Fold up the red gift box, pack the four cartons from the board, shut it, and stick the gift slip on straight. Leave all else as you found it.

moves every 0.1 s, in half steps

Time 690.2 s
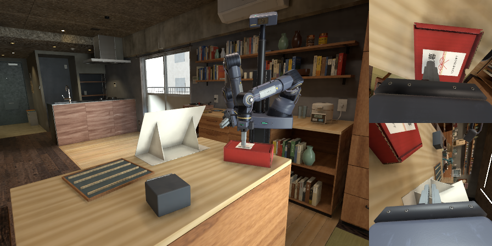C511 R552560554435534432473406478006e575464587 L574576507500600500544500590000e644495537

L528494553e536472492
L516510530
L507520512
L502518504
L501512502
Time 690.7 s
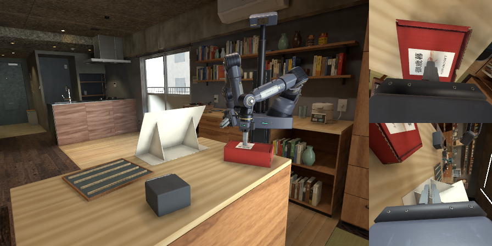C511 R552560554435534432473406478006e575464587 L578578515500600500544500590000e648492536

L501502502
L501490502
L503480507
L515476533
L528482553
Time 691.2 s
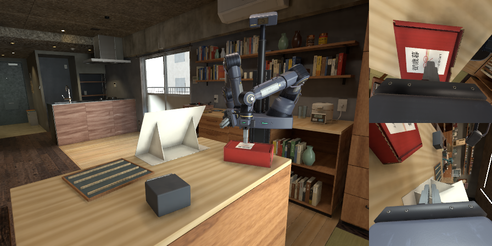C511 R552560554435534432473406478006e575464587 L580575519500600500544500590000e650488536

L526498548
L516512528
L505520513
L502520506
L501512502
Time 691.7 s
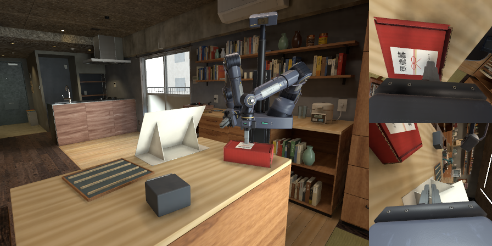C511 R552560554435534432473406478006e575464587 L583578524500600500544500590000e653486536

L501502502
L501488502
L501478502
L501482502
hold
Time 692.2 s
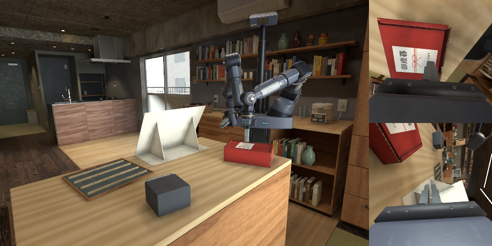C511 R552560554435534432473406479006e575464587 L583576524500600500544500590000e653485536

hold
R491460506498500501540 L510456498500502500540e517486500
R485428510498500501540 L523416497500502500540
R489440511500500500540 L547404494500500500540
R498480505500500500540 L565424491500500500540
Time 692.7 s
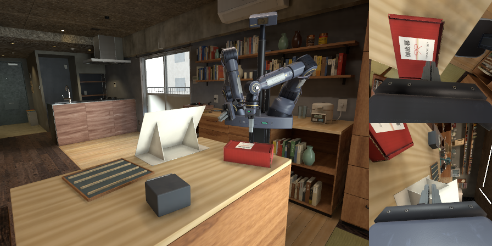C511 R550550555435534432473406479006e572454596 L587562523500600500545500589001e660477538

R502498499500500500540 L577432482500500500540
R502500499500500500540 L581432482502500499540
R501498502500500500540 L583434486502500499540
R501498502500500500534 L575440489500500500535
L549462493
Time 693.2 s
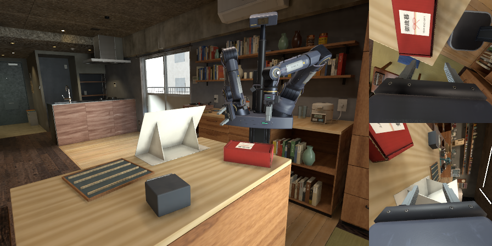C511 R550550555435534432473406479070e572454597 L610544519499600499545501589080e680464543

L516486498
L501498502
hold
hold
hold
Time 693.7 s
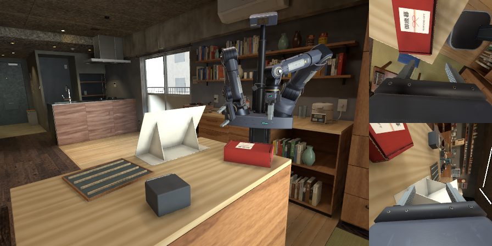C511 R550550555435534432473406479080e572454597 L611543518499600500545500589080e682463544

hold
hold
hold
hold
hold
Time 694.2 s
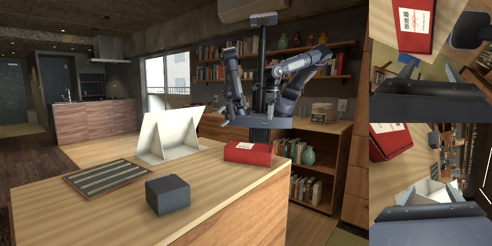C511 R550550555435534432473406479080e572454597 L611543518500600500545500589080e682463544

done
